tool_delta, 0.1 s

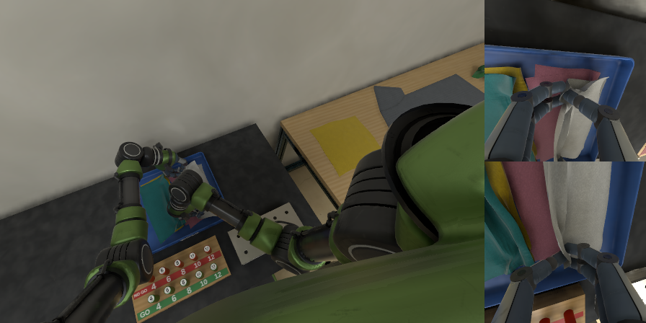R -172 825 255, 22 97 10, 88 -24 42, 0, tips 0 -4 141, 12 7 144, -12 5 143. L -258 824 434, 22 97 10, 88 -24 42, 0, tips 0 5 142, 12 -8 144, -12 -7 144. Base. Camera 861, 0 86 50, 100 0 0

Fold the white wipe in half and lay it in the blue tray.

R501487501499500500501t500519489i500483492m500485492 L500487502499500500500t500480488i500518491m500517491 B500500500
